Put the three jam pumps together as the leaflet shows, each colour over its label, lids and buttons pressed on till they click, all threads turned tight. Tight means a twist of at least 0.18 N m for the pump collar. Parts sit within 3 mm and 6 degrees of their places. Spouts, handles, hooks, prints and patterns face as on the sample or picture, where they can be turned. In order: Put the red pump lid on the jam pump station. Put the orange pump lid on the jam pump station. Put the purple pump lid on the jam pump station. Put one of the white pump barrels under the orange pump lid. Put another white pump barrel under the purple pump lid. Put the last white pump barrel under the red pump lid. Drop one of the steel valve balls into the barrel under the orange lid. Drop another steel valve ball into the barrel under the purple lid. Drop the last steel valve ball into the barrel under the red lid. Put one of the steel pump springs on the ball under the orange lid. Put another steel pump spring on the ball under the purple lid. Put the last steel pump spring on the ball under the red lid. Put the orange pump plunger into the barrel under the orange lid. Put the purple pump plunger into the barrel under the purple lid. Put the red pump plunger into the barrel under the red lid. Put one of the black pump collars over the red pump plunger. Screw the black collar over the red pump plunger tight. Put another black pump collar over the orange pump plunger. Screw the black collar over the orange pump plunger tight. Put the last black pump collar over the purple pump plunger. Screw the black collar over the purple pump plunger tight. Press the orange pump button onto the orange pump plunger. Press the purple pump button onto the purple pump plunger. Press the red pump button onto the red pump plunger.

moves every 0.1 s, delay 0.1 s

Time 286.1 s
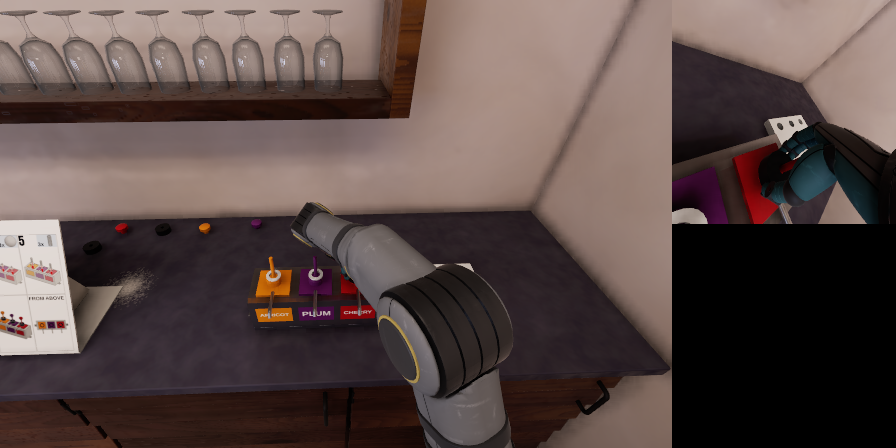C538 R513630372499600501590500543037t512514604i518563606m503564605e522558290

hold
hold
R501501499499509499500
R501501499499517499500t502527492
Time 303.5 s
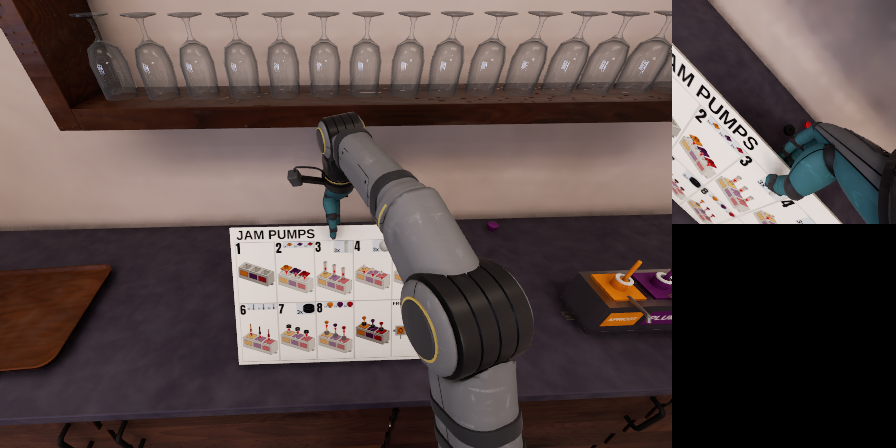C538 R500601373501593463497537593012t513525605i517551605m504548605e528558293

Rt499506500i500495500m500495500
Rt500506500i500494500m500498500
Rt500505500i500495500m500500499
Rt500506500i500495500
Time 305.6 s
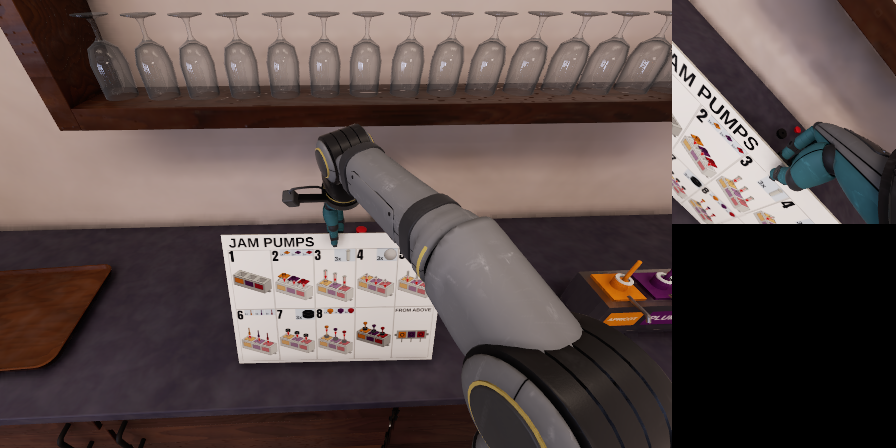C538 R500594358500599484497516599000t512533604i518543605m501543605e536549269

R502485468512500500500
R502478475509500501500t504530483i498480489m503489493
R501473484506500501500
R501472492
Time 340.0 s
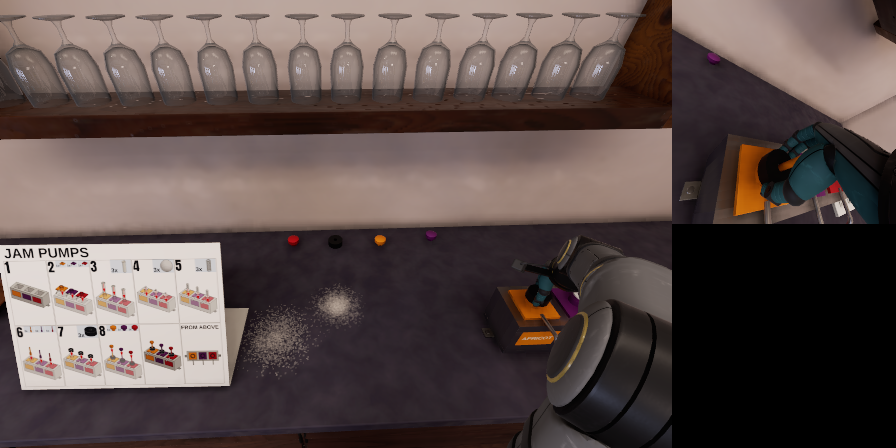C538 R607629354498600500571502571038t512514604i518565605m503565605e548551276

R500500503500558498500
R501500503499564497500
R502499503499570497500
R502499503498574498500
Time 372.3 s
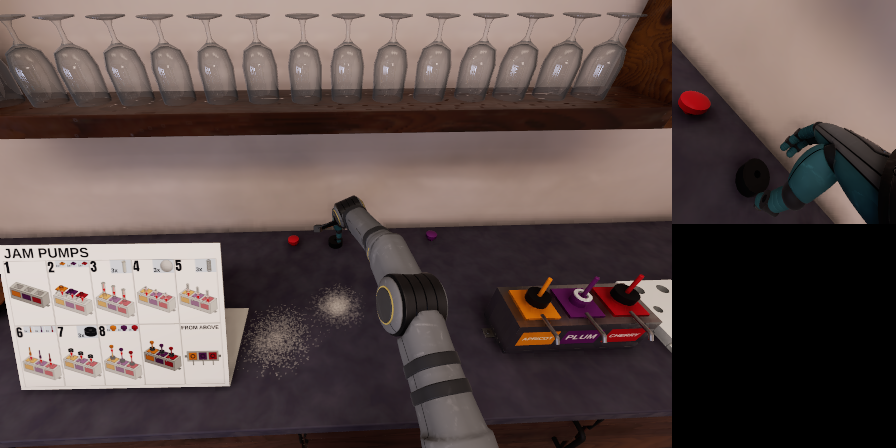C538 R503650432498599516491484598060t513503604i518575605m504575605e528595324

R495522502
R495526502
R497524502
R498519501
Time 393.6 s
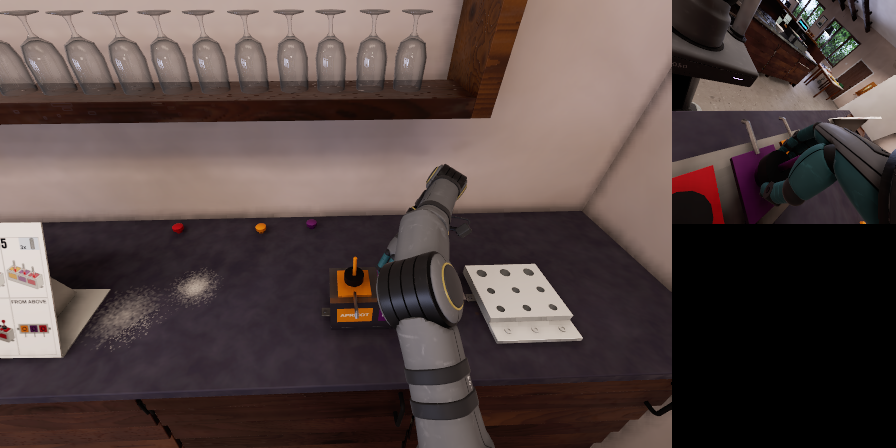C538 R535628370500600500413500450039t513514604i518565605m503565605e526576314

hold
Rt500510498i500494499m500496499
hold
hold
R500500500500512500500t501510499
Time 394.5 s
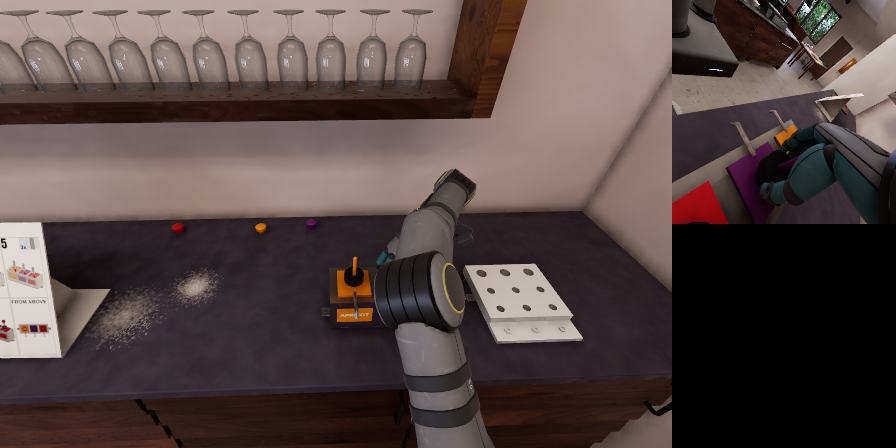C538 R535628370501600500401501487039t513513604i518565605m503565605e524570308

R499500500500573501500
R500500501500575501500t501513498i499493499
R500500501500576501500t501514498i499492499m500495500
R500501501500576501500t501515497
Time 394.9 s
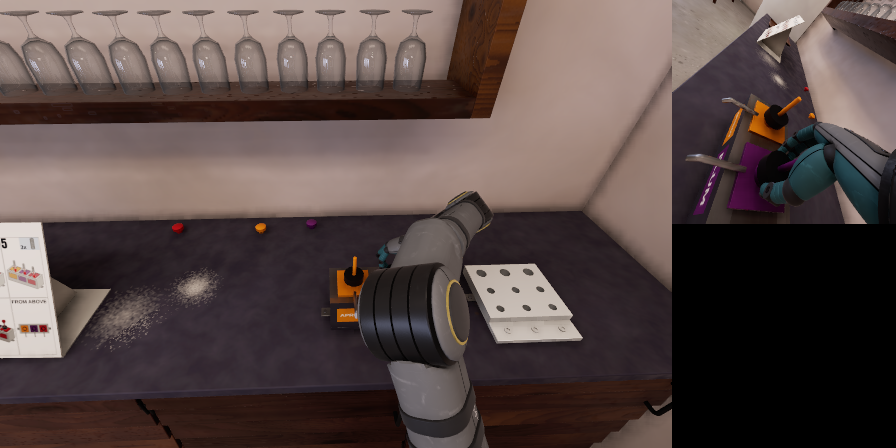C538 R534628370501600500421501562039t513513605i518564605m503564605e517561293

R500502501500576500500
R501501501500575500500e440520462
R501500501501575500500m501495499
R501500502501575499500
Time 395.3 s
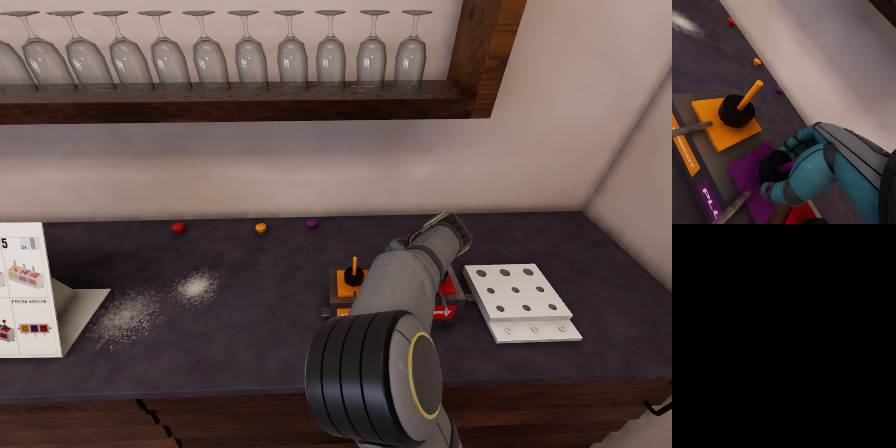C538 R535629370499600498491502600038t513514604i518565605m503565605e502563280

R501500502501575499500e426582499
R501500502501575499500e443583511
R501501502500576499500e466565520
R502501502500576499500t500512499e489538527
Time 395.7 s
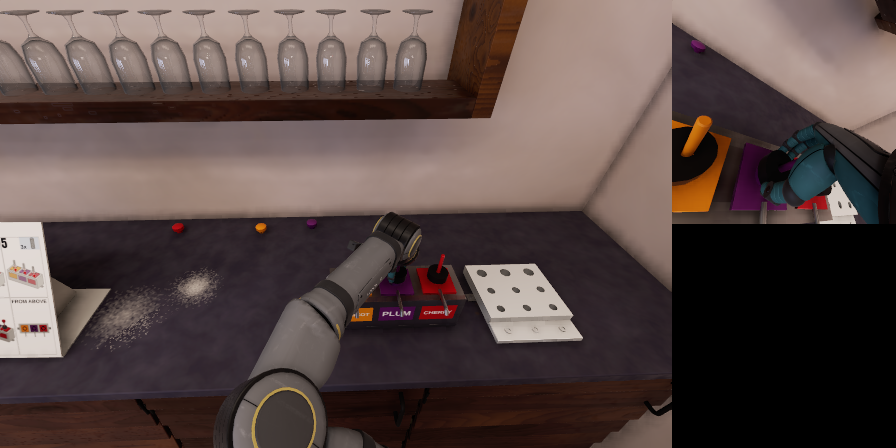C538 R535628371499600499565501576038t513515604i518565605m503565605e482586281

R502501502500577499500t501513498i499491499e506517536
R503501501500577498500e517508545
R503500501500575498500t501510498i500493499m500495499e526506552
R503500500499566499500t501503500i500498500m500498500e531502550
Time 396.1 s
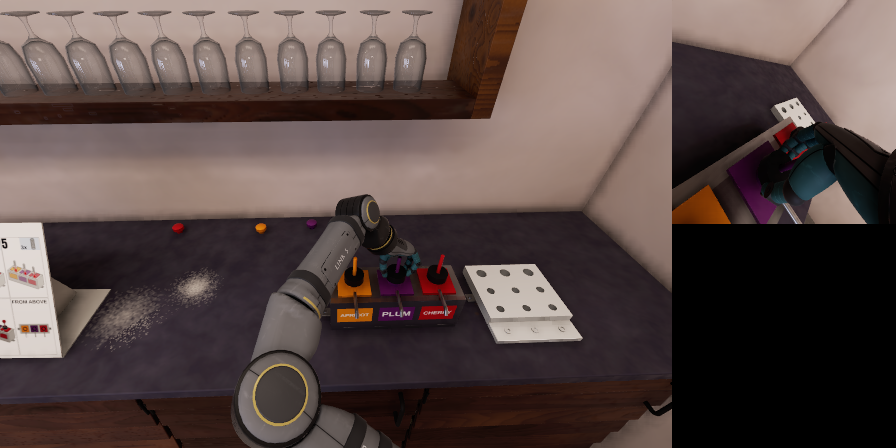C538 R535629371499600500600501504038t512514604i518565605m503565605e485591293

R502500500499554499500t500499500i500501500m500501500e531498542
R502500500499536500500t500499500i500502500m500502500
Rt500499500i500502500m500502500
Rt500498500i500503500m500503500
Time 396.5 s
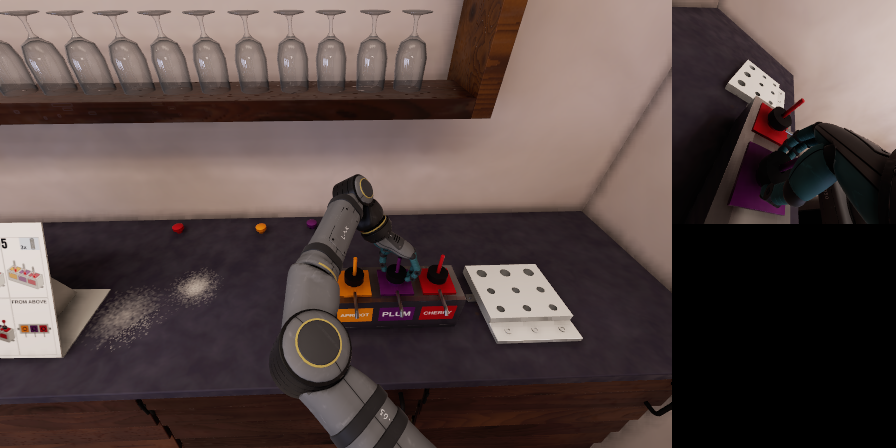C538 R535629371500600500591500458042t512512604i518567605m503567606e493591303

Rt500496500i500504500m500504500
Ri500503500m500503500
hold
R501500500500498500500
R501500500500487500500t501500500
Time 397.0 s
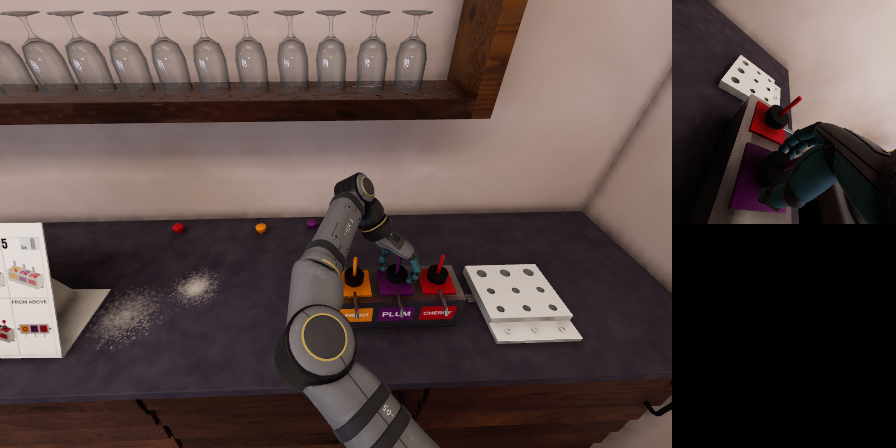C538 R535629371500600500590500456049t512509604i518570605m503570606e494591304

R500499500501474500500
R500499500501455500500
R499499500500441500500
R500499499500431500500
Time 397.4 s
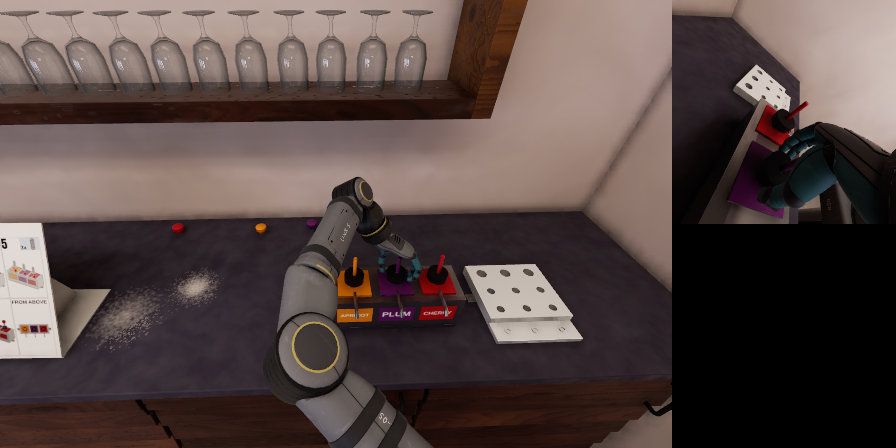C538 R535629371500600500599500484049t513509604i518570605m503570606e489586294

R500500499500427500500
R500500498500425499500
R500501499501425499500e556429457
R500501499501424499500
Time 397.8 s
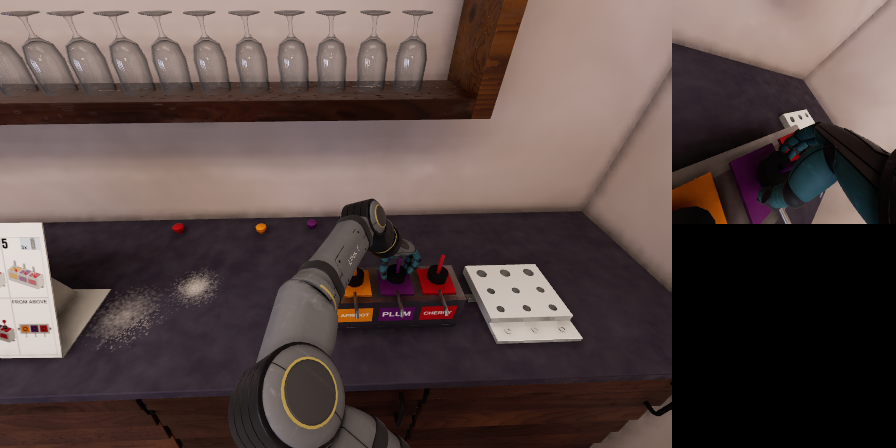C538 R535629371499600499581501558049t513509604i518570605m503570606e494569278

R501502499501426500500
R500502499501431500500
R501501500501439500500
R501497500501444500500
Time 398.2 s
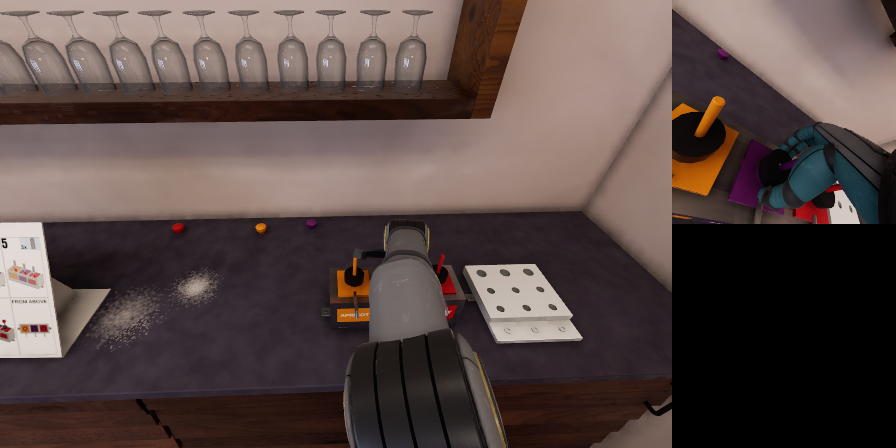C538 R534630370500600498516502599049t513509604i518570605m503570606e527551274

R501495500502444500500
R500495501502442501500
R500497502502437502500e478515543
R501498503502432502500e467527560
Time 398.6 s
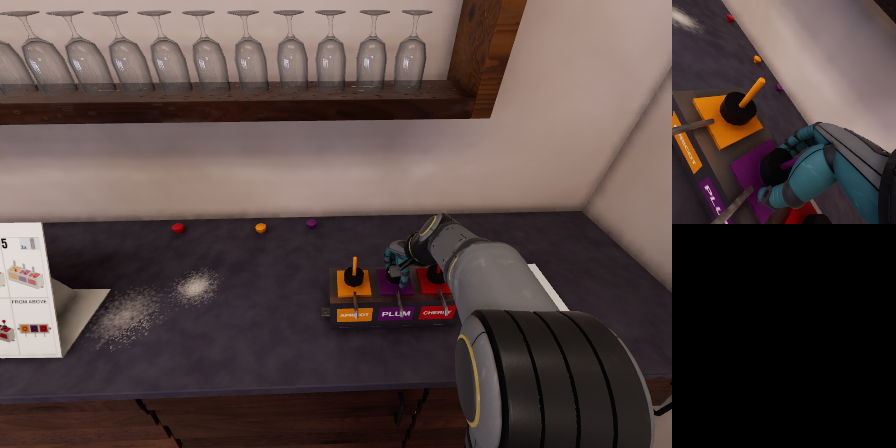C538 R535629370501600498458502591049t513509604i518570605m503570606e531552280

R501498502502427502500e468537569
R501499502501424501500e475547572
R501500500500423501500
R502502499499424501500t500501500i500499500m500499500
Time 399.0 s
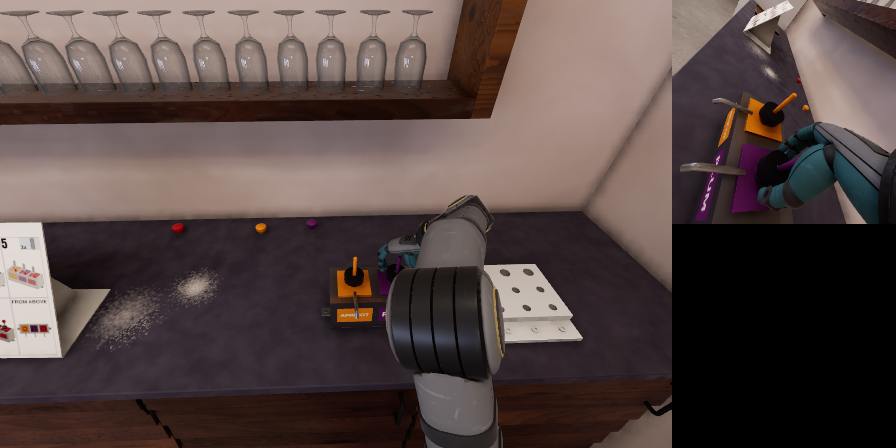C538 R535628370501600501407501536049t513509604i518570605m503570606e522564301

R502502499499430501500t500505500i500495500m500495500
R502501499499441501500
R502500499499458501500t500505500i500495500m500495500
R501500499500476500500t500504500i500495500m500494500
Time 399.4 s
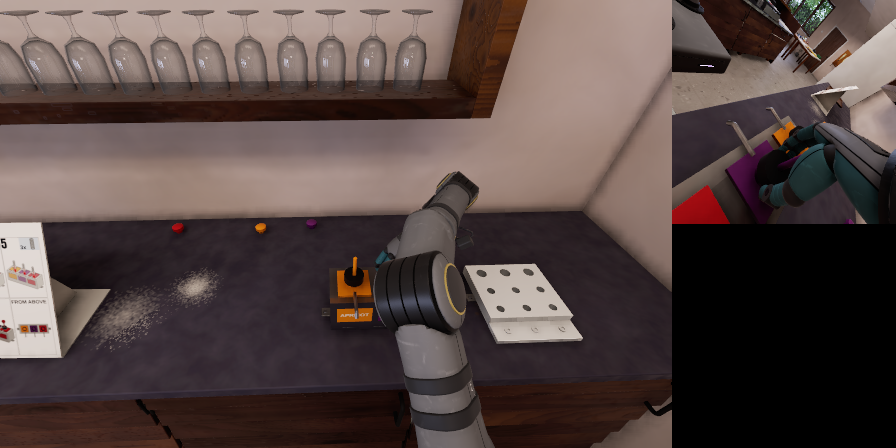C538 R535629370500600500407500464042t513512604i518567605m503566606e526575313

R501500500500489500500t500499500i500499500m500499500
Rt500505499i500497499m500498499
R501500500500507500500t500511499i499494499m500497499
R501500500500520500500t501515498i499491499m500496499
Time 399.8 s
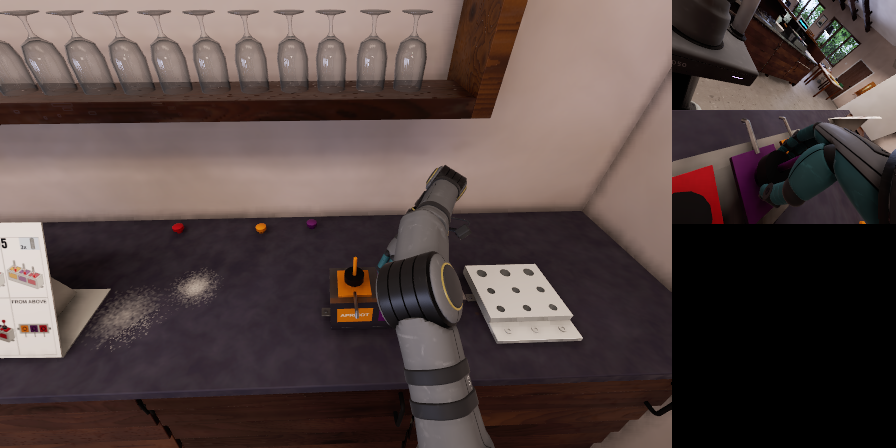C538 R535629370500600500413500450040t513513604i518566605m503565605e526576314

R501500499500538500500t501513498m500495499
R500500500500554500500t501514498i500490499m500493499
R499500500500566500500
R499500500500572500500
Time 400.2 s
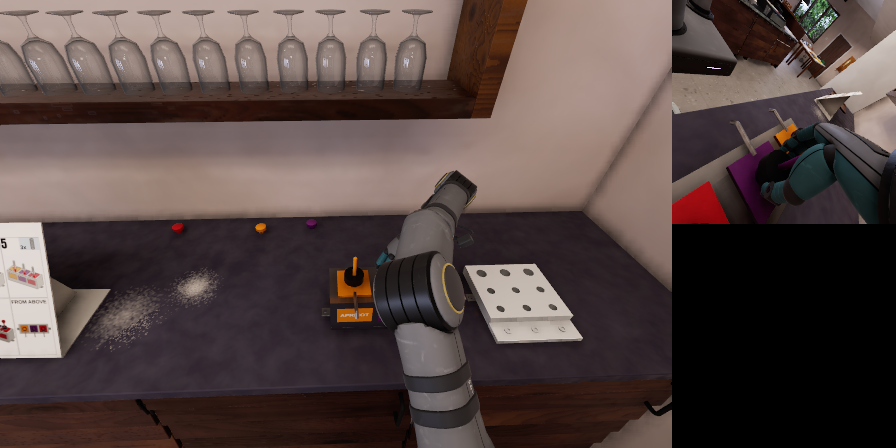C538 R535629370500600500401500488038t512514604i518565605m503565605e523569307

R500500500500575501500m501495499
R500500500500575501500
R500501500500576501500e471481444
R500501500500576500500
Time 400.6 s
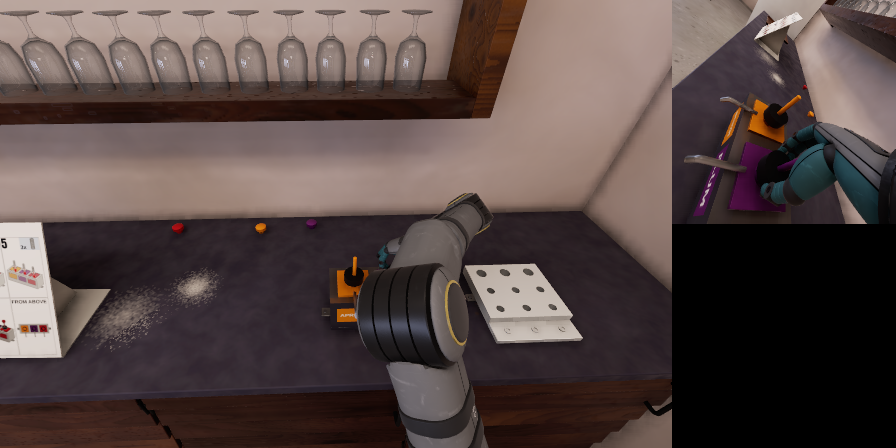C538 R535629370501600500422500563038t512513605i518564605m504564606e516560290

R500501500500576500500e443514458
R500501501500575500500t503515497
R500500501501575500500e422558481
R500500502501575499500
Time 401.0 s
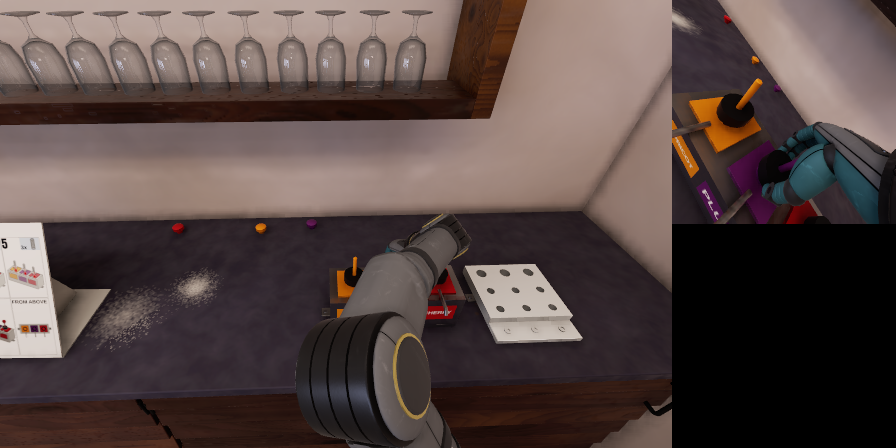C538 R535629370499600498493501600038t512515604i518565605m504565606e497567280

R500500502501575498500t503513498
R500501502500575498500e460572515
R501501502500576498500e482549523
R501501502499576499500e501524532
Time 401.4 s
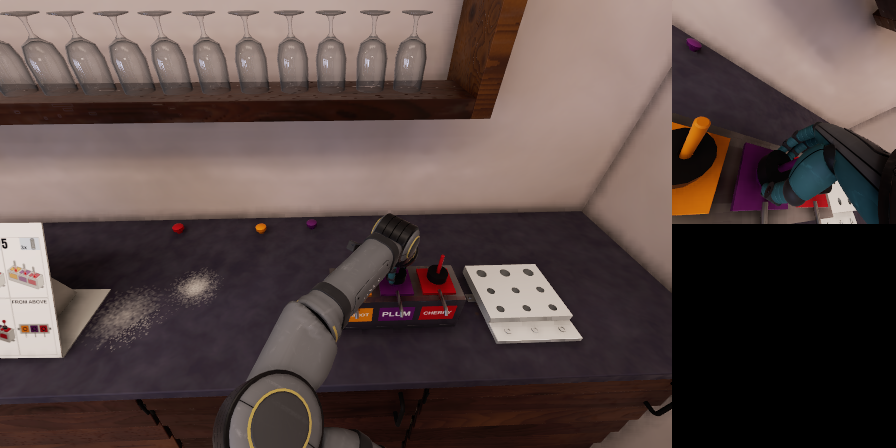C538 R535629371498600500567501574038t512514604i518565605m504565606e482589282

R502501502499577498500e514509541
R502501501499576498500t504513498e523505550
R502500501499570498500t502506499i499495499m500497499e529503551
R502500501499560498500t500499500i500501500m500501500e532500547
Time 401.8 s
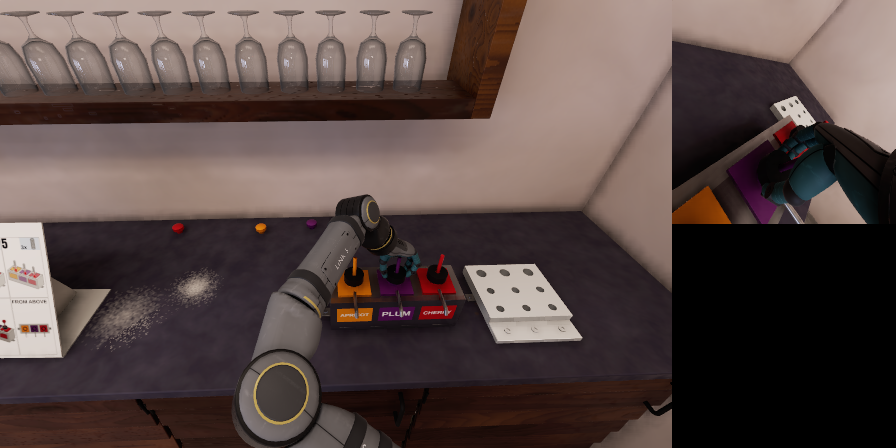C538 R535629371499600501600501502038t512514604i518565605m504565606e487591295

R502500501499543499500
R502500500499526499500t500498500i500502500m500502500
R502500500499512500500t501498500i500502500m500502500
Rt501497500i500503500m500503500
